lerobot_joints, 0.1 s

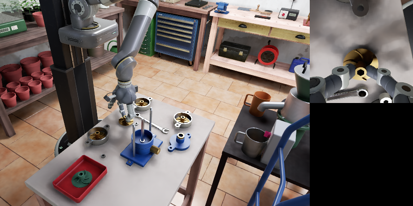R joints -11 63 -49 119 68 50 102, 436 -236 37, 0 0 -100, -87 49 0, 14, tips 0 -21 175, 30 109 169, 0 16 178, -30 111 168. Torso joints 880. Camera 889 -948 713, -32 75 -58, 90 42 5
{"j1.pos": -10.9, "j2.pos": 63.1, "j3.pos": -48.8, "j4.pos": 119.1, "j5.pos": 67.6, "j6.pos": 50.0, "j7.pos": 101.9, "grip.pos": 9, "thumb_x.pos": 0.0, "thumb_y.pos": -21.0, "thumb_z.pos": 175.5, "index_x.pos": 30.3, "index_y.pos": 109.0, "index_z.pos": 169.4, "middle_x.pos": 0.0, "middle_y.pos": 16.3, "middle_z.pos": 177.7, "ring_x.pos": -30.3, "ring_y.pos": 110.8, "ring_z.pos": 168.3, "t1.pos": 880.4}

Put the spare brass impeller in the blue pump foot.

{"j1.pos": -11.7, "j2.pos": 59.7, "j3.pos": -51.1, "j4.pos": 119.5, "j5.pos": 62.0, "j6.pos": 51.2, "j7.pos": 100.3, "grip.pos": 0, "thumb_x.pos": 0.0, "thumb_y.pos": -9.5, "thumb_z.pos": 171.2, "index_x.pos": 30.3, "index_y.pos": 105.7, "index_z.pos": 171.0, "middle_x.pos": 0.0, "middle_y.pos": -0.6, "middle_z.pos": 170.7, "ring_x.pos": -30.3, "ring_y.pos": 108.6, "ring_z.pos": 170.3, "t1.pos": 880.6}
